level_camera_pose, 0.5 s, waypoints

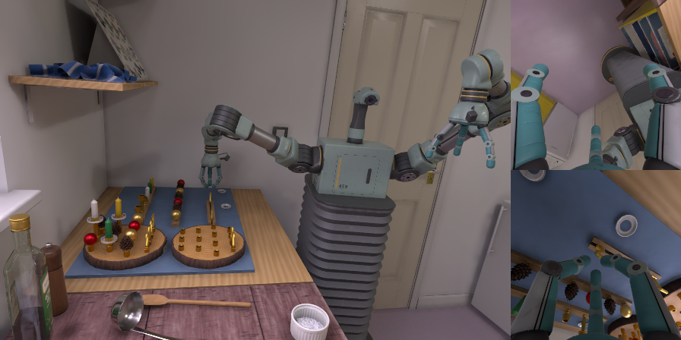R -169 457 1346, 1 100 0, 20 0 -98, 18, tips 0 -17 146, 14 8 146, -14 8 147. L 586 150 858, 0 100 0, -100 0 1, 142, tips 0 82 147, 71 -41 147, -71 -41 147. Base. Camera 568, 2 27 96, 100 -8 0
R458614587501600500520500402018t500500500i500500500m500500500 L646538464500600500400500501142t500500500i500500500m500500500 B500500500

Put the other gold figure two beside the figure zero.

R458625586500600500520500402018i501500500m500501500 L646538465500600500400500501142
